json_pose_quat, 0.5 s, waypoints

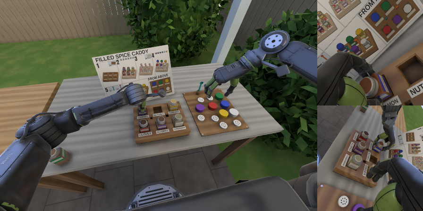R 411 -332 210, -1 0 -100, 18 98 0, 61, tips 15 9 125, 23 84 126, 6 85 125, -10 41 66, -22 39 60. L 511 -7 72, -2 2 -100, -100 1 2, 42, tips 15 -16 125, 24 -74 125, 6 -74 126, -10 -42 56, -22 -42 51. Base. Head -11 50. Camera 99 -17 572, 63 -12 -77, -19 -98 0
{"right": {"position": [0.411, -0.332, 0.210], "rotation": [0.006, -0.088, -0.996, -0.001], "gripper": 0.061, "thumb": [0.015, 0.009, 0.125], "index": [0.023, 0.084, 0.126], "middle": [0.006, 0.085, 0.125], "ring": [-0.010, 0.041, 0.066], "little": [-0.022, 0.039, 0.060]}, "left": {"position": [0.511, -0.007, 0.072], "rotation": [0.000, -0.702, 0.712, 0.013], "gripper": 0.042, "thumb": [0.015, -0.016, 0.125], "index": [0.024, -0.074, 0.125], "middle": [0.006, -0.074, 0.126], "ring": [-0.010, -0.042, 0.056], "little": [-0.022, -0.042, 0.051]}, "base": [0.000, 0.000, 0.000], "head": [-0.190, 0.873]}

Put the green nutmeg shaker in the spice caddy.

{"right": {"little": [-0.021, 0.039, 0.060]}, "left": {"position": [0.510, -0.005, 0.100], "gripper": 0.065, "thumb": [0.015, -0.007, 0.125], "index": [0.024, -0.087, 0.125], "middle": [0.006, -0.087, 0.125], "ring": [-0.010, -0.042, 0.062], "little": [-0.022, -0.040, 0.056]}, "head": [-0.187, 0.873]}
